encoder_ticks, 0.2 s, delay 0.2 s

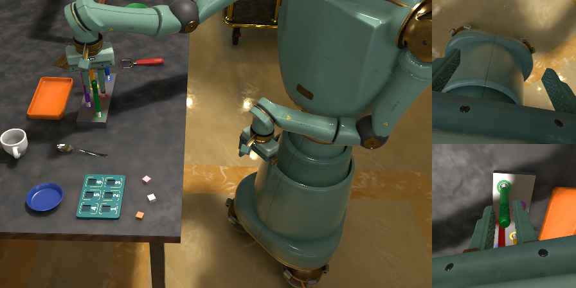R joints 68 14 -8 54 73 -146 -10, 626 -330 928, 0 0 -100, 92 -40 0, 24. L joints 11 -3 -51 92 39 -117 91, 284 -22 665, 0 0 -100, 0 -100 0, 110. Torso joints 307. Camera 1046 564 1712, -49 -50 -72, -76 65 7
2816,2203,1960,2657,2880,387,1931,24,2171,2017,1462,3090,2497,716,3081,110,307

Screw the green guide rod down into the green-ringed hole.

2822,2237,1887,2658,2946,410,1325,24,2171,2017,1462,3090,2497,716,3081,110,307
